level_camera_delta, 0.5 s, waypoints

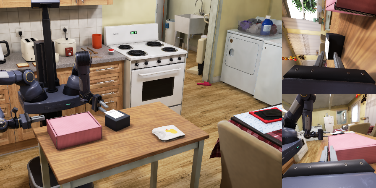R -561 839 1603, 88 0 47, 47 4 -88, 6. L -204 866 1801, 71 16 -68, -12 99 10, 31. Base. Camera 943, 1 38 92, 100 -3 0

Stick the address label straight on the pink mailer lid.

R500500500500500500502 L505504498500502498497 B500500500
